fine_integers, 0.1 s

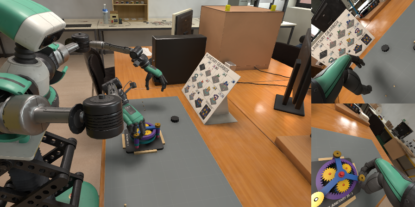R 456 -57 825, 1 0 -100, 68 -73 0, 16, tips 12 31 124, 24 61 125, 7 62 125, -10 43 56, -22 41 51. L 596 297 861, 0 0 -100, -96 28 0, 67, tips 15 -6 124, 24 -88 125, 6 -87 125, -10 -40 66, -21 -39 60. Base. Camera 401 -784 1377, 16 86 -49, 98 -17 2
45552,-5697,82493,29241,11459,170,1566,1247,3125,12358,2384,6142,12494,657,6240,12482,-1004,4288,5592,-2177,4143,5085,59631,29731,86126,-18848,25106,-55,6663,1496,-591,12430,2380,-8762,12531,598,-8746,12515,-958,-4006,6593,-2133,-3938,5954,0,0,0

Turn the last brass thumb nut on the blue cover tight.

45578,-5746,82595,29332,11169,20,86,1847,5625,11458,2184,4842,12094,585,4877,11913,-1019,4316,5581,-2116,4101,5140,59610,29677,86101,-18848,25112,-48,6636,1483,-576,12434,2383,-8743,12532,603,-8750,12511,-958,-4006,6600,-2118,-3947,5956,-5,10,2
